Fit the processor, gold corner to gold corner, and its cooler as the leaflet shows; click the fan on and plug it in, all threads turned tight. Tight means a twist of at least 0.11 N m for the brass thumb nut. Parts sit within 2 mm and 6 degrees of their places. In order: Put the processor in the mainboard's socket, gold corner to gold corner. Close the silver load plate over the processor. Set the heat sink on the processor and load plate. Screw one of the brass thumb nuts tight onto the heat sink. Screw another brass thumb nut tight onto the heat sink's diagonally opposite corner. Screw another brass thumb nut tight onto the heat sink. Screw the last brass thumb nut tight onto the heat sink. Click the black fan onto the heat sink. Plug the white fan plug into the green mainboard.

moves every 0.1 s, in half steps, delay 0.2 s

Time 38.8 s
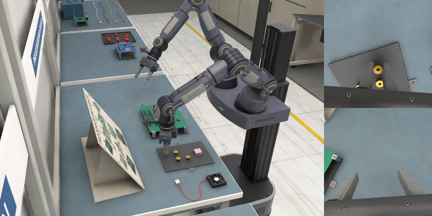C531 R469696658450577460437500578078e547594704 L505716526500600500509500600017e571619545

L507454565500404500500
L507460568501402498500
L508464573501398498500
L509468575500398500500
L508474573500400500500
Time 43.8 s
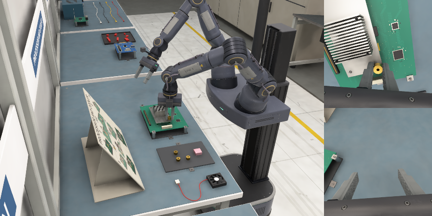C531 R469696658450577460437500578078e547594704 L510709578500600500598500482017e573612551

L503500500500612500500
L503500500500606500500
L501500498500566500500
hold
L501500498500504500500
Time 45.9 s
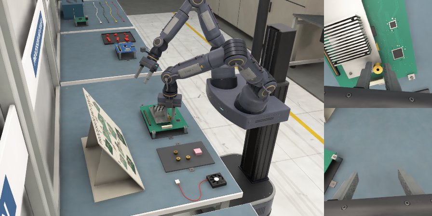C531 R469696658450577460437500578078e547594704 L510709578500600500600500498024e573612551

L503498500500388500500
L503498500500390500500
L502500501500392500500
L502500501500392500500
L503498500500392500500e496490523
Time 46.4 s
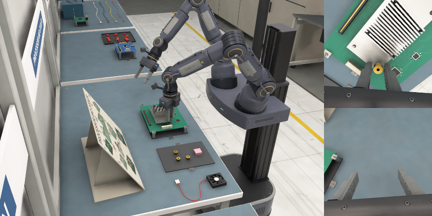C531 R469696658450577460437500578078e547594704 L510709578500600500551500586024e573607559

L503498500500392500500
L503498500500388500500
L502498501500388500500
L500498500500390500500
L501500498500392500500
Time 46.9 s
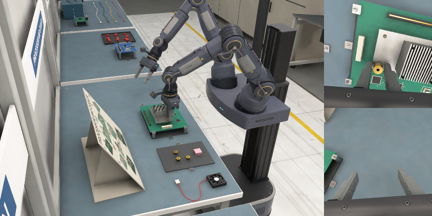C531 R469696658450577460437500578078e547594704 L510709578500600500452500587024e572603567

L503500500500390500500
L504498501500388500500
L503498500500390500500
L503500500500388500500
L502500501500390500500
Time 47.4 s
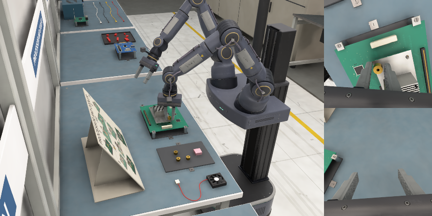C531 R469696658450577460437500578078e547594704 L510709578500600500400500502024e571601576

L502498501500390500500e494498532
L501498498499396502500
L503500500499438502500
L503500500500478500500
hold
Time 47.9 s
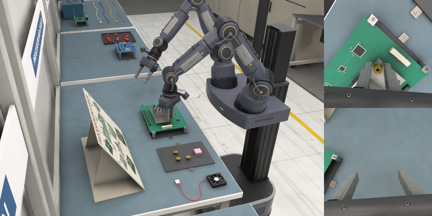C531 R469696658450577460437500578078e547594704 L510709578500600500442500418024e569600586

L501498498500500500476
hold
hold
hold
L503498500500508500500
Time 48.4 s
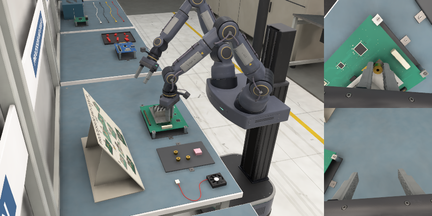C531 R469696658450577460437500578078e547594704 L510709578500600500446500416017e569600587

L503498500500548500500
L503498500500590500500
L503498500502608501500
L503498500500608500500
L503498500500608500500
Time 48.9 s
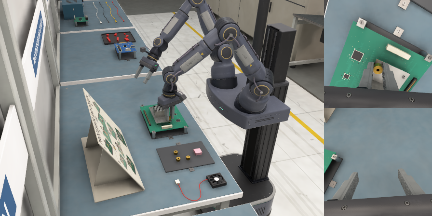C531 R469696658450577460437500578078e547594704 L510709578500600500414500449017e570600584

L503498500500612500500
L503498500500610500500
L503498500500610500500
L503498500500610500500
L503498500500610500500
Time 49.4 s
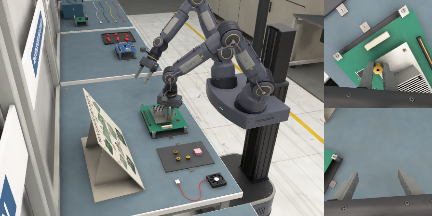C531 R469696658450577460437500578078e547594704 L510709578500600500412500548017e571601574

L503498500500612500500e500516460
L503498500500612500500
L503498500500608500500
L503498500500610500500
L502498501500612500500
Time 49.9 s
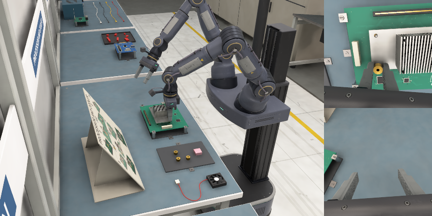C531 R469696658450577460437500578078e547594704 L510709578500600500497500600017e572604564

L502498501500612500500
L502498501500610500500
L503498500500610500500
L503498500500612500500
L503498500500612500500
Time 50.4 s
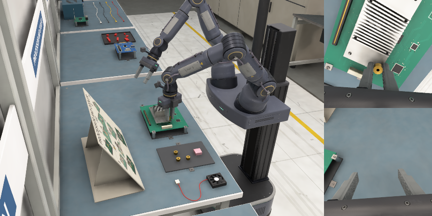C531 R469696658450577460437500578078e547594704 L510709578500600500585500552017e573608556

L503498500500610500500
L503498500500610500500e499526470
L503498500500610500500
L503498500500608500500
L503498500500610500500
